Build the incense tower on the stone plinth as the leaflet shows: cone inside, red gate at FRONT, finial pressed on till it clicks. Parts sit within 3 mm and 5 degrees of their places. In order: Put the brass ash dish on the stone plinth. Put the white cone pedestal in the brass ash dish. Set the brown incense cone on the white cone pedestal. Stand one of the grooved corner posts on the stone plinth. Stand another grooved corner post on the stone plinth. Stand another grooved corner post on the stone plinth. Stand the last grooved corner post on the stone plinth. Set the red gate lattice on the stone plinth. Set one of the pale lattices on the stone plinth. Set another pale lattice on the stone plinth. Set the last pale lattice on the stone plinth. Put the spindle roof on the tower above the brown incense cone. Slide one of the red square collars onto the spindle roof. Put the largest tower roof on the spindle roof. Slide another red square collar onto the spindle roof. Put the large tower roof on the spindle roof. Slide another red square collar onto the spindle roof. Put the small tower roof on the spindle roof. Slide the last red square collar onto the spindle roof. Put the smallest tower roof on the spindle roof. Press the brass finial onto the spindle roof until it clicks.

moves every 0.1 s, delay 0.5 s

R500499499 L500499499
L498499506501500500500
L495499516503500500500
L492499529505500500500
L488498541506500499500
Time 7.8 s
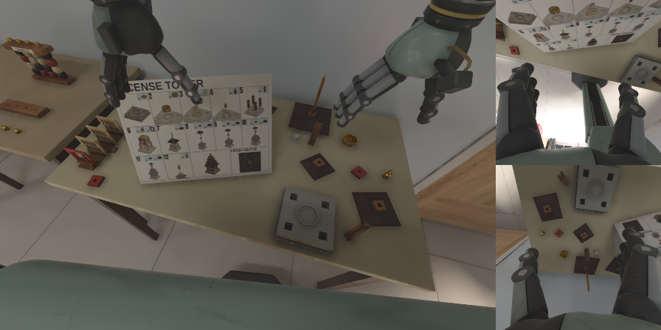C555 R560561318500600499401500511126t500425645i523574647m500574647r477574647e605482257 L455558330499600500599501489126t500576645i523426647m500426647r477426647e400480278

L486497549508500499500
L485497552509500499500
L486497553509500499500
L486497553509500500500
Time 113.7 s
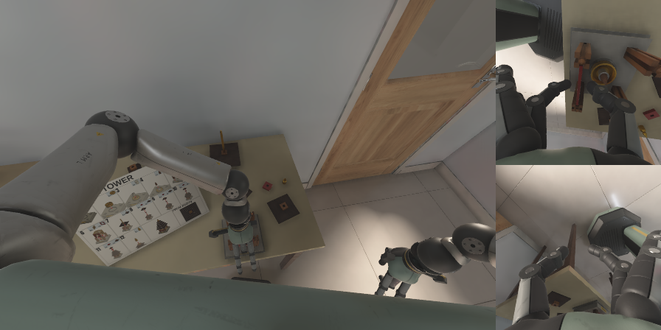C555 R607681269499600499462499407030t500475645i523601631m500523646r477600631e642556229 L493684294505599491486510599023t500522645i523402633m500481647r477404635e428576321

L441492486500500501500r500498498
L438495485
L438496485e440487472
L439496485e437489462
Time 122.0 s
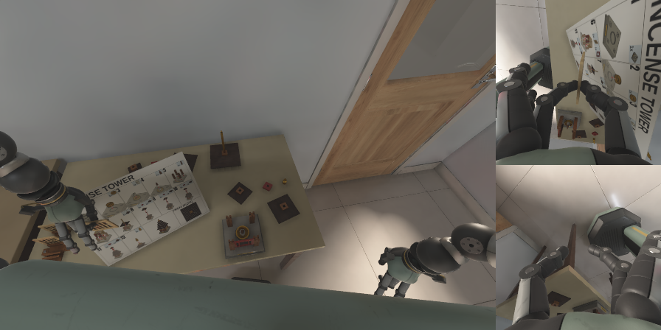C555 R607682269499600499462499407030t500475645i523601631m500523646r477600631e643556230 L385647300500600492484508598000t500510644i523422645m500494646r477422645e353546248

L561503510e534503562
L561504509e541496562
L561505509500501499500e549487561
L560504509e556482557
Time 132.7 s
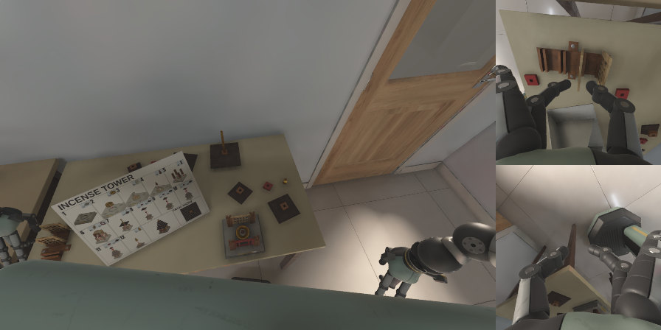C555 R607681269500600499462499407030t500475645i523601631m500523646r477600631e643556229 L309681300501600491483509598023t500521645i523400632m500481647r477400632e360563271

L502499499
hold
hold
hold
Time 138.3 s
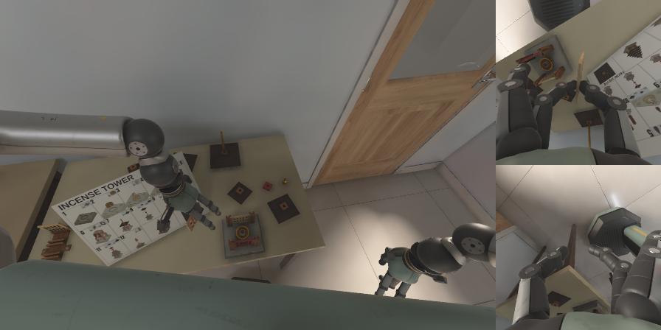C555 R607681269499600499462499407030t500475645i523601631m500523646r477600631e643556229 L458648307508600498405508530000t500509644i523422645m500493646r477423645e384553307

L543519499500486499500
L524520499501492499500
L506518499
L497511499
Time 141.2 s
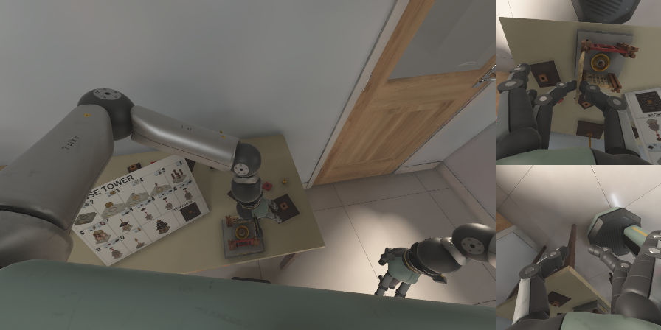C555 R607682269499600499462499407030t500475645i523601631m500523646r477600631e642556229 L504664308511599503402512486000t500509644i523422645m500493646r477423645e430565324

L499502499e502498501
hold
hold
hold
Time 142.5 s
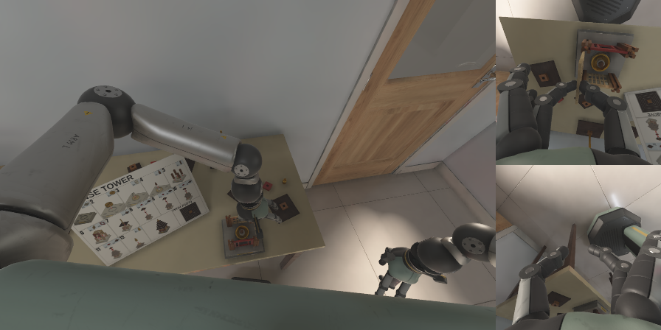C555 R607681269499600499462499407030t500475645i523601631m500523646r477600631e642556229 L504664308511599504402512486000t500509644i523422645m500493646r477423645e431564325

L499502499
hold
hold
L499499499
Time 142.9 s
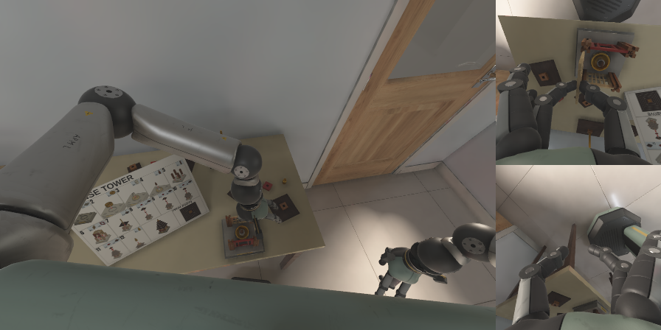C555 R607681269499600499462499407030t500475645i523601631m500523646r477600631e642556229 L504664308511599505402512486000t500509644i523422645m500493646r477423645e431564325

L500497499
L499498499501500500500
L497499499
hold
hold
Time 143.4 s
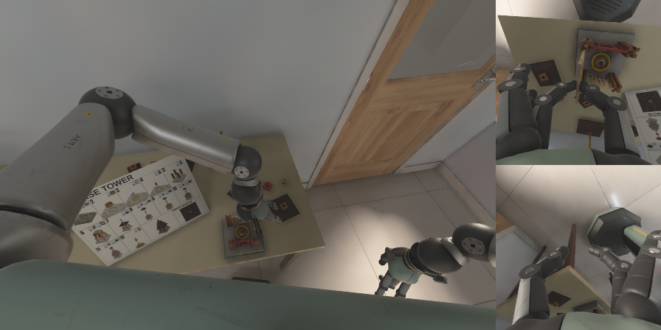C555 R607681269499600499462499407030t500475645i523601631m500523646r477600631e642556229 L504664308511599505402512486000t500509644i523422645m500493646r477423645e431565325

L498500499
L499501499501500500500
L499502499
L499502499
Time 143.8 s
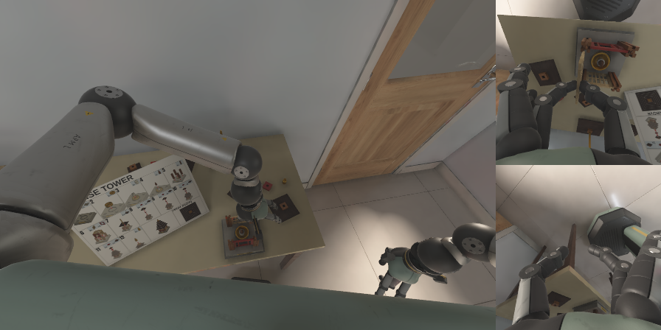C555 R607681269499600499462499407030t500475645i523601631m500523646r477600631e642556229 L503664308511599506402512486000t500509644i523422645m500493646r477423645e431564325

hold
hold
hold
hold
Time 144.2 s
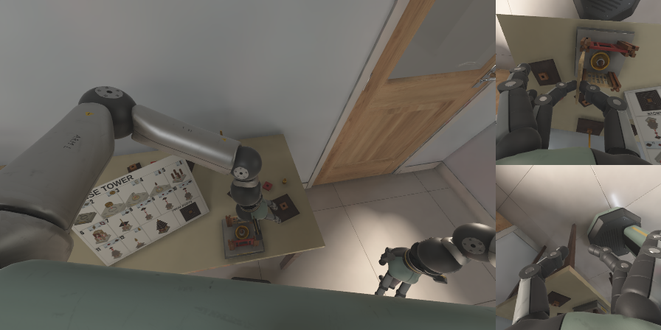C555 R607681269499600499462499407030t500475645i523601631m500523646r477600631e642556229 L503664308511599507402512486000t500509644i523422645m500493646r477423645e431564325

L498500499
hold
L498500499
hold
hold
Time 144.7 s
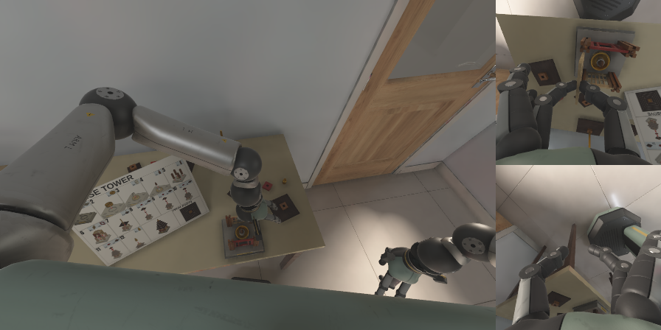C555 R607681269499600499462499407030t500475645i523601631m500523646r477600631e642556229 L503665308511599507402512486000t500509644i523422645m500493646r477423645e431565325

hold
L499510499501499500500
L499520499502499501500
L498527500502499502500
L499528501
L500526500
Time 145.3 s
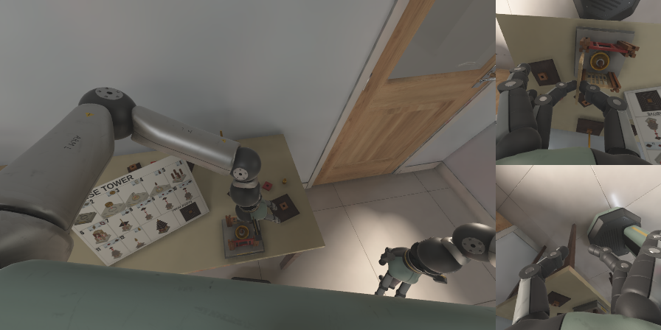C555 R607681269499600499462499407030t500475645i523601631m500523646r477600631e642556229 L503665308511599507402512486000t500509644i523422645m500493646r477423645e431565325

L499523498t500485493i500501500m500527484e502513496
L499518495t500484492m500529482e503509497
L500512494e502507498
L500506494e501504499
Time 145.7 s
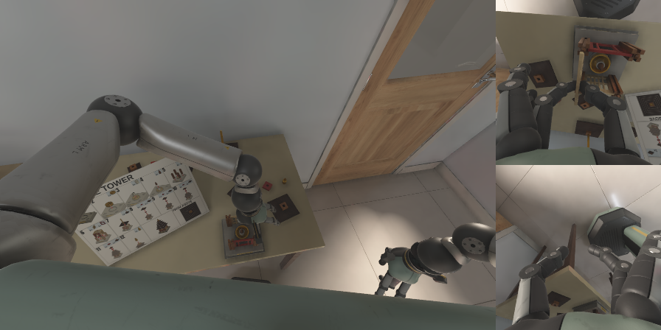C555 R607681269499600499462499407030t500475645i523601631m500523646r477600631e642556230 L503672308510599509402511486000t500508644i523422645m500494646r477423645e433570324

hold
hold
L500500495
hold
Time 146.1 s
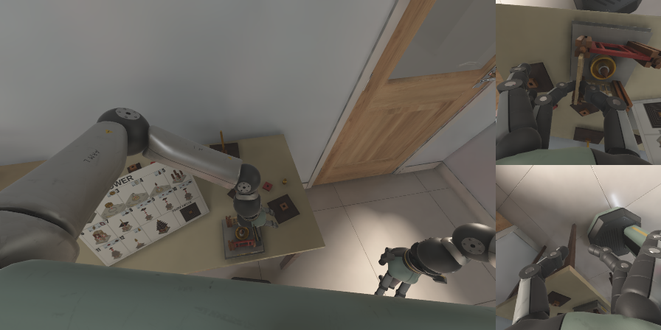C555 R607682268499600499462499407030t500475645i523601631m500523646r477600631e643556229 L503682308509599509402510485000t500508644i523423645m500494646r477423645e434575321

hold
hold
hold
Lt500487494m500523487
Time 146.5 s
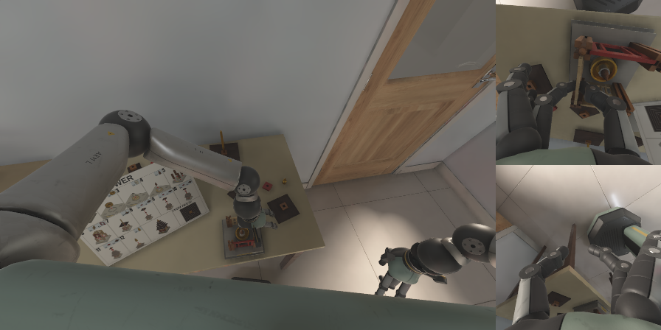C555 R607682268499600499462499407030t500475645i523601631m500523646r477600631e642556229 L503684308509599509402511485000t500508644i523423645m500494646r477423645e434576321

Lt500496498m500508496
Lt500501500m500500501
Lm500499500
Lt500501500
Lm500500499
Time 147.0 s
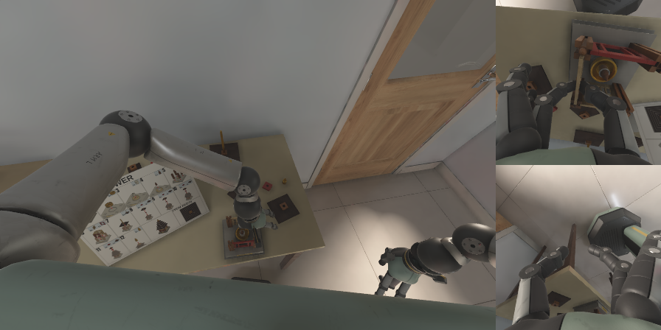C555 R607682268499600499462499407030t500475645i523601631m500523646r477600631e642556229 L503684308509599509402511485000t500508644i523423645m500494646r477423645e434576322

Lt500503500m500498499
Lt500507500i500492496m500494499r500492496
Lt500509500i500484491m500493500r500486493
Lt500506501i500481489r500482490
L499498500t500503501i500484490m500497501r500484490
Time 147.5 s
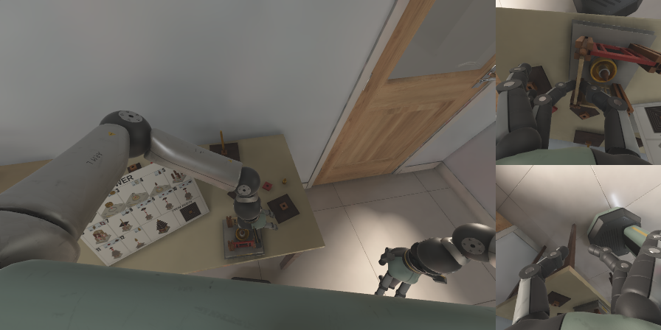C555 R607682269499600499462499407030t500475645i523601631m500523646r477600631e642556229 L503684308509599509402511485002t500510644i523423645m500491646r477423645e434576322

L499491500i500489492r500488491
L497482502500501500500i500493494r500492493
L492475505499505501500
L484473509498511503500i500496496r500497497
L475474515497518505500i500496496
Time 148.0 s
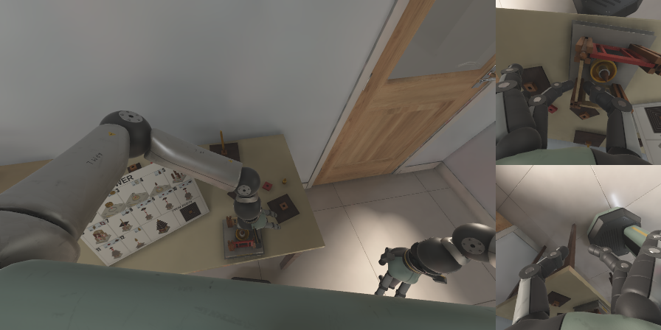C555 R607682269499600499462499407030t500475645i523601631m500523646r477600631e642556229 L503684308509599509402511485014t500517644i523410639m500485646r477411639e434576322

L469478520496523507500
L473485517496520506500e491476503
L482490511498514504500
L491494505499507502500
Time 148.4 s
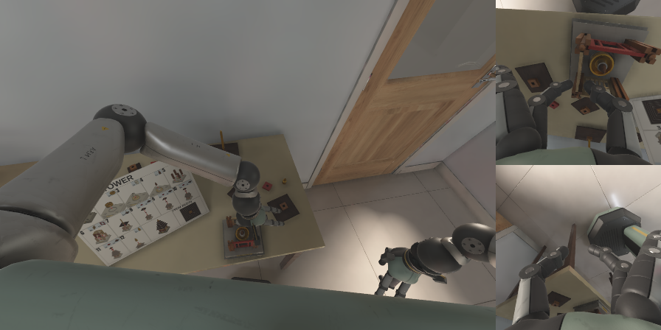C555 R607682269499600499462499407030t500475645i523601631m500523646r477600631e642556229 L501677309509599508401510489016t500518645i523401632m500484647r477399631e432572323

hold
L499500499
hold
hold
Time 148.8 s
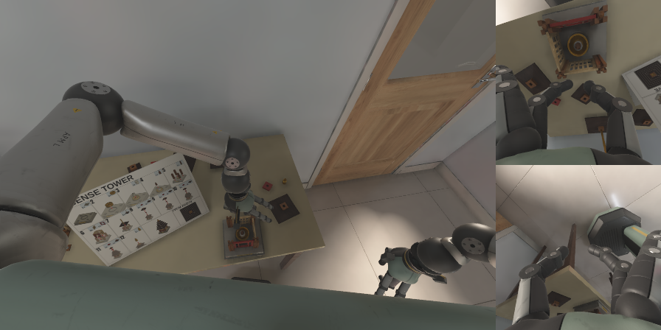C555 R607682269499600499462499407030t500475645i523601631m500523646r477600631e643556229 L491668316502600501402502517016t500518645i523401632m500484647r477398629e426561325

hold
B501503498
B503514494
B507529488
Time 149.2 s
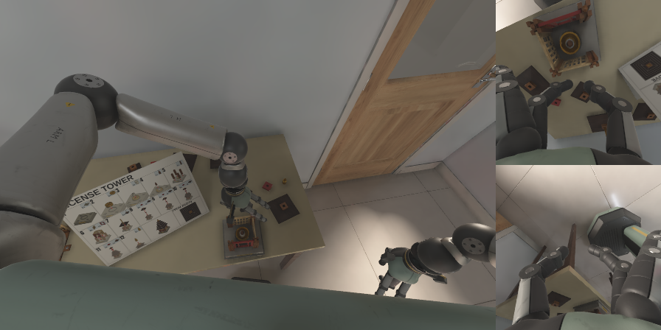C555 R607682269499600499462499407030t500475645i523601631m500523646r477600631e642556229 L489667318500600500403500523016t500518645i523401632m500484647r477398629e425558325

B511542482
B514550479
L495500501 B515555477
B515554477
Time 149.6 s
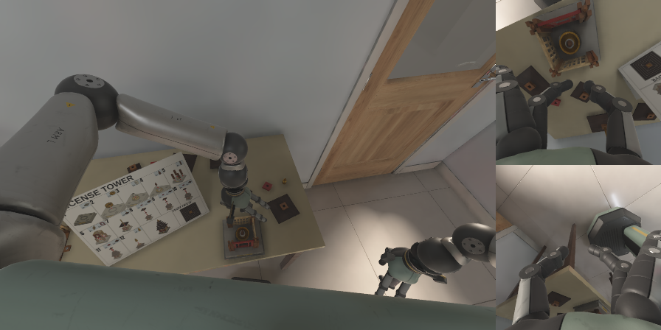C555 R606682269499600499462499407030t500475645i523601631m500523646r477600631e642556230 L488667318500600500403500523016t500518645i523401632m500484647r477398629e424559325

B513548479
B510538483
B507525489
B503510495
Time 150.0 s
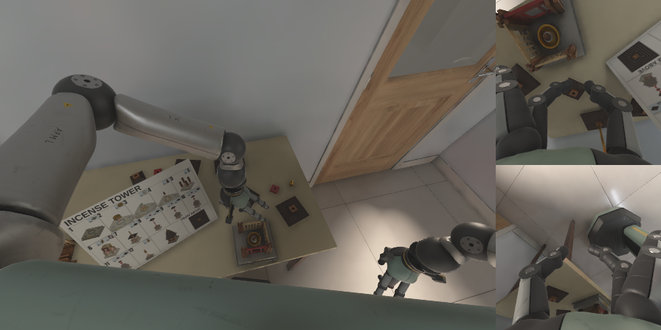C555 R606681269499600499462499407030t500475645i523601631m500523646r477600631e645556230 L487667318500600500403500523016t500518645i523401632m500484647r477398629e426559323

hold
hold
hold
hold
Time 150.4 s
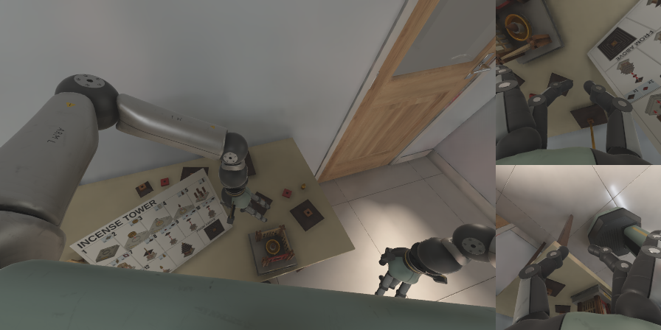C555 R608681268500600499462499408030t500475645i523601631m500523646r477600631e646556229 L489667317501600500403501523016t500518645i523401632m500484647r477398629e428558323

hold
hold
hold
hold
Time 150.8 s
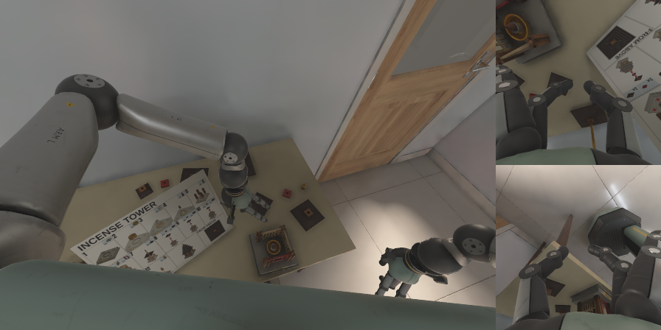C555 R607682268499600499462499408030t500475645i523601631m500523646r477600631e642556229 L488667318500600500403500523016t500518645i523401632m500484647r477398629e424559325

hold
L499491509500502500500t500501500m500499500
L498482521500504500500t500503500m500497500
L497472533500506499500
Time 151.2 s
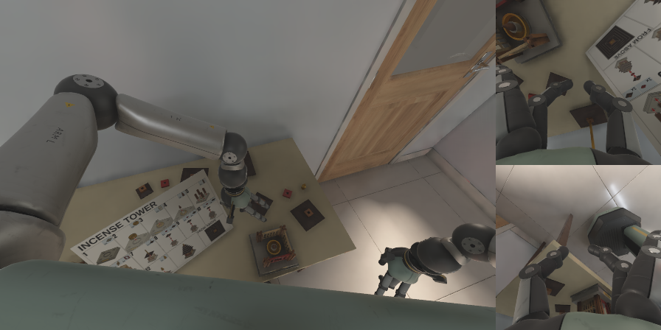C555 R607681269499600499462499407030t500475645i523601631m500523646r477600631e643556229 L489667318500600500403500523016t500518645i523401632m500484647r477398629e425558325

L496466541500508499500
L489465545500508499500
L480468546500507500500e488473498
R499499499 L468476543500505500500
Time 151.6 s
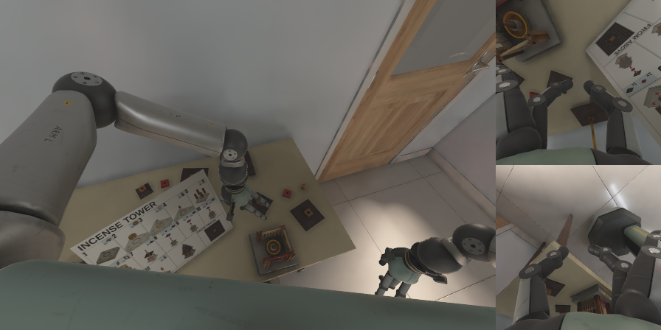C555 R607682269499600499462499408030t500475645i523601631m500523646r477600631e642556229 L488664321500600500403500525017t500518645i523401632m500484647r477398629e424557325

L458483541500503500500
L451489538500502500500
L449492536500503500500
L448495534500504500500
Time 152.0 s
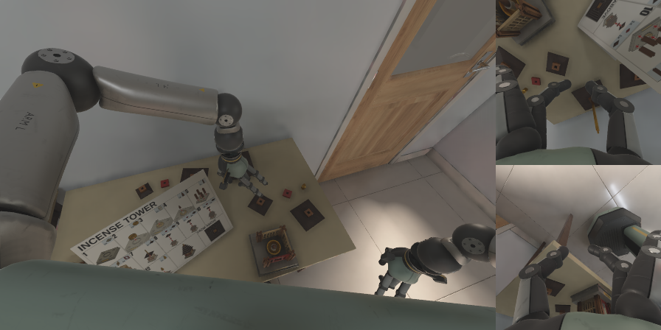C555 R607682269499600499462499407030t500475645i523601631m500523646r477600631e642556229 L486651339501600500407501536022t500520645i523401632m500481647r477398629e421548325

L448497532500505500500e486495494
L446498526501506499500e483495492
L442499518501506500500e479497490
L440502501500506500500e473499486
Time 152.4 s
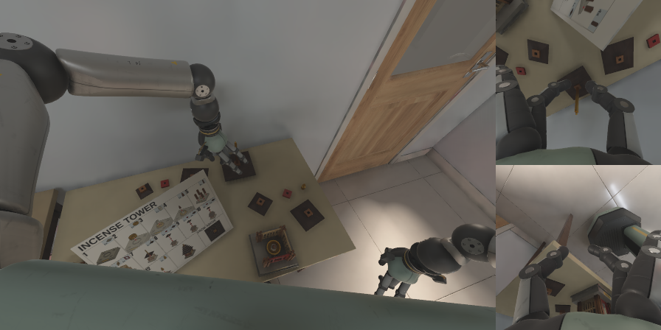C555 R607682268499600499462499407030t500475645i523601631m500523646r477600631e643556229 L468645357501600499409501540022t500521645i523401632m500481647r477398629e412541322

L441505486500506500500
L445507473500506500500
L449508465500506500500
L452508461500505500500e458510465
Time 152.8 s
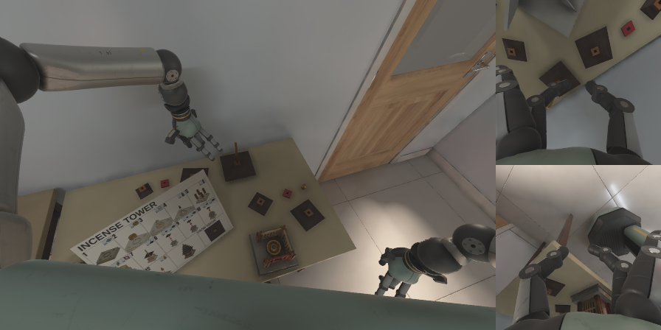C555 R607681268499600499462499407030t500475645i523601631m500523646r477600631e642556229 L445643370502600499412502548022t500521645i523401632m500481647r477398629e404539318

L453508461500505500500e462511463
L453509460500506500500
L454510459499506499500e467511458
L456510459499507499500e472512458
